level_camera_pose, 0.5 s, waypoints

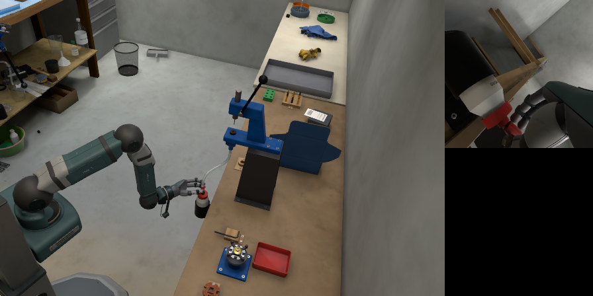R 12 1148 1034, 99 -10 -7, 9 17 98, 21, tips 15 29 125, 21 65 125, 4 65 125. Base. Camera 1169, 6 66 75, 100 -9 0
R503787508599490493509517598021t500500500i500500500m500500500 B500500500

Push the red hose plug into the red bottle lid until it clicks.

R503787508599490493508517598000t500509499i500492499m500494500
